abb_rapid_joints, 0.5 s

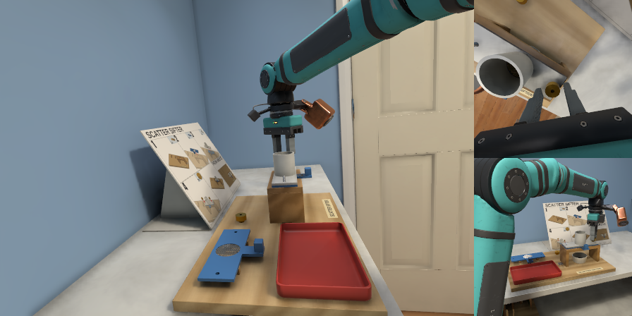R joints 2 11 89 0 80 80, 769 -28 140, 0 0 -100, 99 14 0, 38. Camera 162 400 279, 90 -41 -16, -43 -90 -10
MoveAbsJ [2.3,11.0,88.7,0.2,80.2,79.7], vmax, fine, tool0;
g_MoveTo 38.2;

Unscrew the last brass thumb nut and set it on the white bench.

MoveAbsJ [2.1,11.0,89.6,-0.3,79.2,80.0], vmax, fine, tool0;
g_MoveTo 15.2;
